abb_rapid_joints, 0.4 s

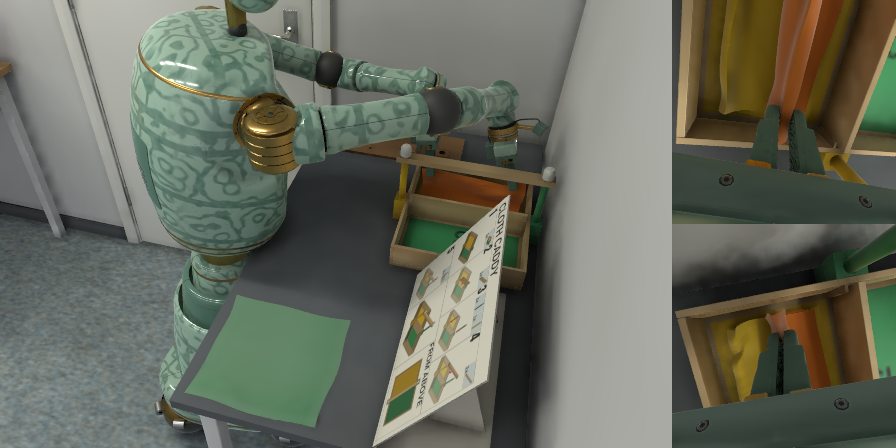R joints 105 11 -124 50 -114 89 -129, 668 -229 83, 13 -38 -91, -60 -76 23, 3. L joints 74 -3 -66 71 96 -106 61, 513 -105 83, 0 -29 -96, -60 -76 23, 11. Torso joints 267. Base. Camera -157 -1128 971, 28 69 -66, 93 -38 0
T_ROB_R: MoveAbsJ [104.5,10.6,-124.4,50.0,-114.1,89.2,-129.4], vmax, fine, tool0;
T_ROB_R: g_MoveTo 2.6;
T_ROB_L: MoveAbsJ [73.5,-2.7,-65.7,71.4,96.5,-106.2,61.4], vmax, fine, tool0;
T_ROB_L: g_MoveTo 10.9;
Set_torso [267.5];
Set_base [0.0,0.0,0.0];

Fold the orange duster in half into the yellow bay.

T_ROB_R: MoveAbsJ [96.9,6.1,-120.0,39.1,-113.4,80.1,-127.0], vmax, fine, tool0;
T_ROB_R: g_MoveTo 5.6;
T_ROB_L: MoveAbsJ [71.9,-1.7,-68.7,68.0,88.9,-104.0,56.7], vmax, fine, tool0;
T_ROB_L: g_MoveTo 5.5;
Set_base [0.1,0.1,0.0];
